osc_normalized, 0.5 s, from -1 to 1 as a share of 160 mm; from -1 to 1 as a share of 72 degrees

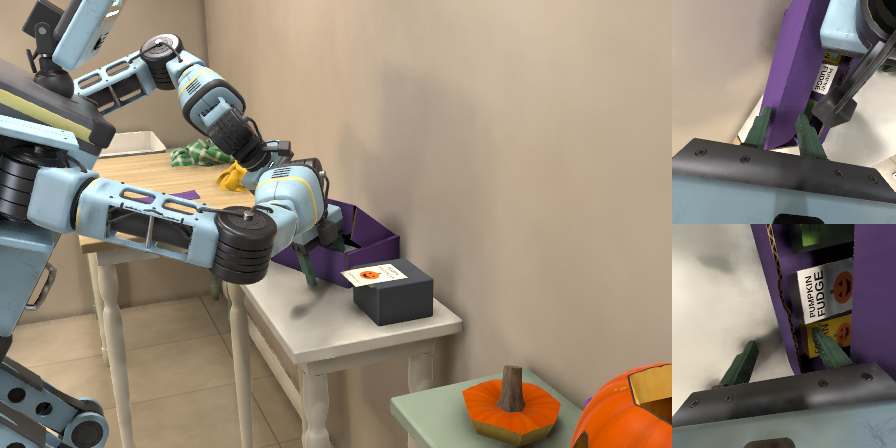R 601 -129 30, 25 10 -96, 89 36 27, 75. L 586 -6 152, 67 9 -74, -68 -35 -65, 36. Base. Camera 88 -1473 584, 35 88 -30, 93 -38 -2

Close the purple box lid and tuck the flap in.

[-0.020, 0.041, -0.008, 0.004, -0.001, 0.050, -0.37, 0.000, 0.000, 0.000, 0.000, 0.000, 0.000, 0.35, 0.000, 0.000, 0.000]
